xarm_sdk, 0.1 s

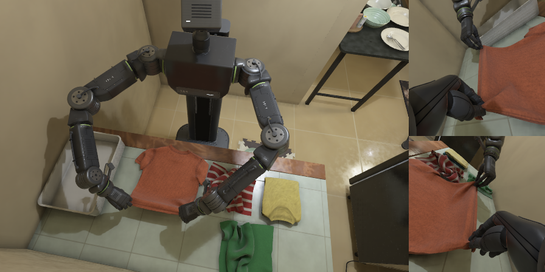R 602 -217 956, 1 4 -100, 40 92 4, 0, tips 14 39 105, 19 44 106, 4 44 107, -11 38 102, -23 39 92. L 610 31 957, 1 -4 -100, -40 92 -4, 0, tips 13 -33 105, 18 -43 106, 5 -43 106, -10 -38 102, -23 -40 92. Base. Camera 750 102 1909, -46 -5 -89, -15 99 2
right.set_servo_cartesian([601.8, -216.5, 956.2, 177.6, -0.6, 156.5])
right.set_gripper_position(0)
right.move_thumb(13.8, 38.7, 104.6)
right.move_index(19.1, 44.4, 106.2)
right.move_middle(3.6, 43.8, 106.7)
right.move_ring(-10.5, 37.9, 102.2)
right.move_little(-23.5, 39.5, 92.0)
left.set_servo_cartesian([610.1, 31.4, 956.7, -177.8, -0.6, -156.7])
left.set_gripper_position(0)
left.move_thumb(12.7, -32.6, 105.4)
left.move_index(18.2, -43.4, 105.9)
left.move_middle(4.6, -43.1, 105.7)
left.move_ring(-10.4, -38.2, 101.9)
left.move_little(-23.5, -40.0, 92.1)
base.move(0.0, 0.0, 0.0)

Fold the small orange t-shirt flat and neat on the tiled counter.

right.set_servo_cartesian([619.0, -217.3, 926.8, 176.1, -0.1, 157.6])
right.set_gripper_position(2)
right.move_thumb(19.7, 78.9, 75.9)
right.move_index(14.3, 17.6, 91.3)
right.move_middle(5.0, 29.5, 98.6)
right.move_ring(-10.5, 38.6, 102.2)
right.move_little(-23.4, 39.9, 91.7)
left.set_servo_cartesian([627.5, 30.5, 926.9, -176.0, -0.3, -156.8])
left.move_thumb(19.2, -76.9, 75.0)
left.move_index(14.7, -17.0, 90.8)
left.move_middle(4.0, -29.8, 98.0)
left.move_ring(-10.4, -38.2, 102.2)
left.move_little(-23.4, -40.0, 92.1)
